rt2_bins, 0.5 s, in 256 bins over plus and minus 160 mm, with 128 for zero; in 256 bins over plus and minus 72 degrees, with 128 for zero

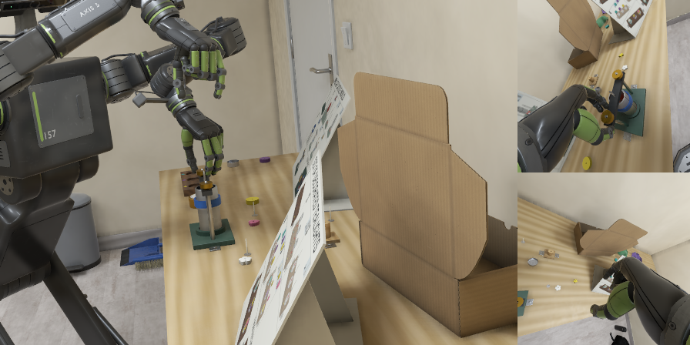R 583 -58 351, -1 -11 -99, 97 22 -3, 39, tips 15 10 125, 15 83 125, 6 44 74, -10 41 66, -22 39 59. L 405 121 142, 0 -1 -100, -99 13 0, 36, tips 15 -21 124, 24 -72 126, 7 -73 125, -10 -41 66, -22 -39 59. Base. Camera 1442 -1027 525, -59 77 -25, 81 58 -10

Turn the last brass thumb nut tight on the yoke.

0 128 127 128 128 128 128 151 128 128 128 128 128 128 128 128 128 128 128 128 128 128 128 129 128 127 128 128 232 158 128 128 128 128 128 128 128 128 128 128 128 128 128 128 128 128 128 128
